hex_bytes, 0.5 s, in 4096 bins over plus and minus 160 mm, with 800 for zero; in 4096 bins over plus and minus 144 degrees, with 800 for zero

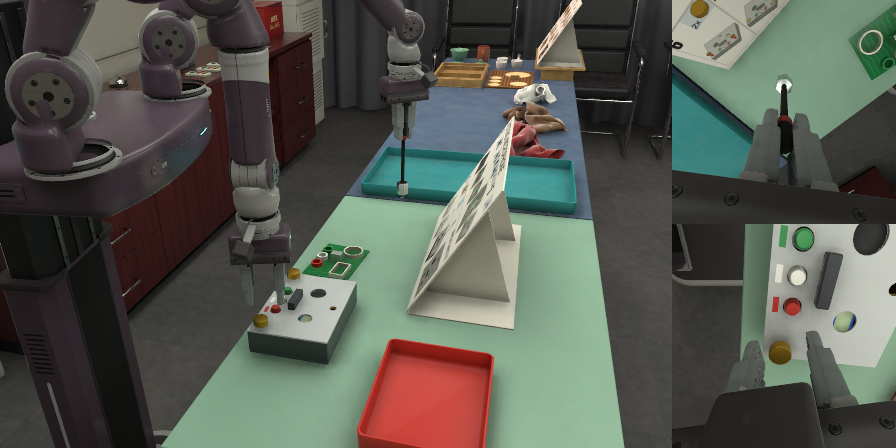R -136 553 848, -1 100 -1, 100 1 3, 40. L 135 413 1269, 0 100 0, -95 0 -31, 13. Base. Camera 1451, -1 45 89, 100 3 0

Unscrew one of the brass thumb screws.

9E387E811800801B5591D800800800800800800FFF800800800
